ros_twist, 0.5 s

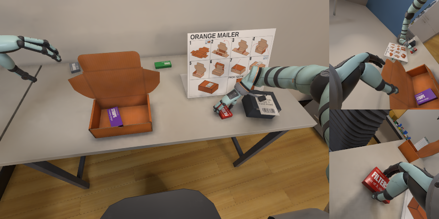R 493 -359 13, 0 0 -100, -16 99 0, 50, tips 13 7 104, 18 69 105, 3 69 105. L 460 239 347, 18 -38 -91, -38 83 -42, 69, tips 13 2 104, 18 -80 105, 3 -80 105. Base. Head -8 49. Camera 112 -11 588, 59 -10 -80, -15 -99 1

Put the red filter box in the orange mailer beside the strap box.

right_twist: {linear: {x: 0.001, y: 0.000, z: 0.058}, angular: {x: 0.00, y: 0.00, z: 0.00}}
right_gripper: {position: 0.035}
right_thumb: {thumb_x: 0.000, thumb_y: 0.000, thumb_z: 0.000}
right_index: {index_x: 0.000, index_y: 0.000, index_z: 0.000}
right_middle: {middle_x: 0.000, middle_y: 0.000, middle_z: 0.000}
left_twist: {linear: {x: 0.000, y: 0.000, z: 0.000}, angular: {x: 0.00, y: 0.00, z: 0.00}}
left_gripper: {position: 0.070}
left_thumb: {thumb_x: 0.000, thumb_y: 0.000, thumb_z: 0.000}
left_index: {index_x: 0.000, index_y: 0.000, index_z: 0.000}
left_middle: {middle_x: 0.000, middle_y: 0.000, middle_z: 0.000}
cmd_vel: {linear: {x: 0.000, y: 0.000}, angular: {z: 0.000}}
head: {pan: 0.00, tilt: 0.00}
